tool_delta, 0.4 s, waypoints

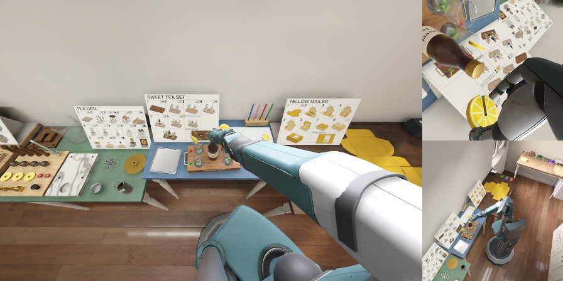R 53 504 373, 33 51 80, -93 29 20, 32, tips 15 13 124, 15 76 126, 6 44 72. Base. Head 44 57. Camera 792, 0 84 54, 100 0 0

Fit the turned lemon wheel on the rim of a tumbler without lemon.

R524578447483446454496t500503500i500498500m500500500 B500500500
